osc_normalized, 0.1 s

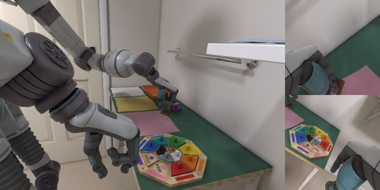R 331 -342 861, -1 1 -100, 100 -1 -1, 14, tips 22 33 153, 23 82 155, 9 54 93. L 644 50 816, 5 6 -100, -100 4 -4, 1, tips 21 -41 153, 24 -69 155, 9 -56 78. Base. Camera 302 -633 1128, 28 91 -31, 96 -29 3

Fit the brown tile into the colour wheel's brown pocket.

[0.000, 0.000, 0.000, 0.000, 0.000, 0.000, 0.76, 0.000, 0.000, 0.000, 0.000, 0.000, 0.000, 0.000, 0.000, 0.000, -0.034, -0.100, 0.001, 0.020, -0.004, -0.077, 0.99, 0.000, 0.000, 0.000, 0.000, 0.000, 0.000, 0.000, 0.000, 0.000, 0.000, 0.000, 0.000]
